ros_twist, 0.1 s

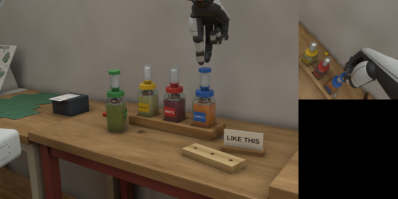R 529 -555 258, 9 -1 -100, 99 -7 9, 14, tips 21 49 177, 33 84 178, 9 84 178, -14 57 94, -30 56 85. Base. Camera -568 -695 393, 93 27 -24, 27 -96 -3

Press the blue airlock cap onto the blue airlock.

twist: {linear: {x: -0.007, y: -0.014, z: -0.037}, angular: {x: 0.00, y: 0.00, z: 0.00}}
gripper: {position: 0.014}
thumb: {thumb_x: 0.000, thumb_y: 0.000, thumb_z: 0.000}
index: {index_x: 0.000, index_y: 0.000, index_z: 0.000}
middle: {middle_x: 0.000, middle_y: 0.000, middle_z: 0.000}
ring: {ring_x: 0.000, ring_y: 0.000, ring_z: 0.000}
little: {little_x: 0.000, little_y: 0.000, little_z: 0.000}
cmd_vel: {linear: {x: 0.000, y: 0.000}, angular: {z: 0.00}}
